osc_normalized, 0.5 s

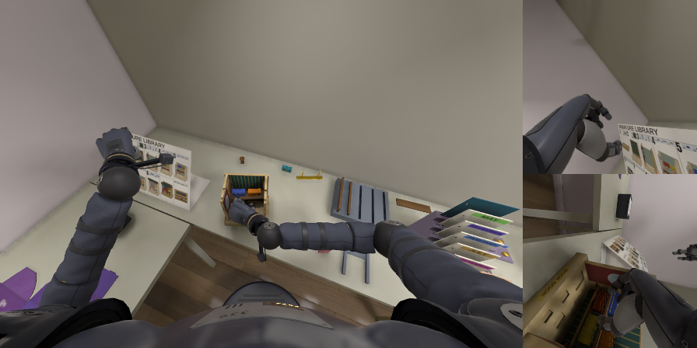R 448 71 113, 82 -5 -57, 7 100 1, 29, tips 15 16 124, 15 77 125, 7 44 74, -10 40 66, -21 39 60. L 529 397 351, 61 35 -71, -61 -35 -71, 28, tips 14 -18 124, 15 -76 126, 6 -44 74, -10 -40 66, -21 -39 60. Base. Head 0 52. Camera 125 0 723, 62 0 -79, 0 -100 0

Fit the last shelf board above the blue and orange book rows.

[0.039, -0.001, -0.004, -0.009, -0.018, 0.029, 0.41, 0.000, 0.000, 0.000, 0.000, 0.000, 0.000, 0.000, 0.000, 0.000, 0.000, 0.000, 0.000, 0.000, 0.000, 0.000, 0.000, 0.000, 0.000, 0.000, 0.000, 0.000, 0.43, 0.000, 0.000, 0.000, 0.000, 0.000, 0.000, 0.000, 0.000, 0.000, 0.000, 0.000, 0.000, 0.000, 0.000, 0.000, 0.000, 0.000, 0.000, 0.000, 0.000]
